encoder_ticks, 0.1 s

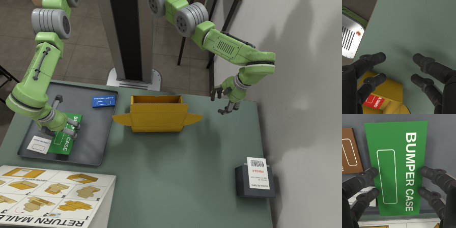R joints -7 13 66 22 43 -123 -37, 600 -131 50, 2 1 -100, 5 100 1, 61, tips 19 -38 146, 18 38 146, -18 39 147, -18 -41 147. L joints 41 1 89 20 126 149 -69, 442 473 124, 2 -14 -99, 86 51 -6, 39, tips 18 28 147, 18 -28 147, -18 -28 147, -18 28 146. Torso joints 677. Base. Camera 825 229 808, -41 6 -91, -7 99 10
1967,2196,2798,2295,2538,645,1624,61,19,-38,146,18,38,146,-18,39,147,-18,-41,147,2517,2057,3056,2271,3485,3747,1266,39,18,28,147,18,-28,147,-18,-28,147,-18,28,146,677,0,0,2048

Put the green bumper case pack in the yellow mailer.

1967,2203,2805,2286,2547,632,1631,46,19,-27,144,18,19,142,-18,19,143,-18,-19,143,2517,2058,3055,2271,3485,3747,1266,40,18,28,147,18,-28,147,-18,-28,147,-18,28,146,677,0,0,2048
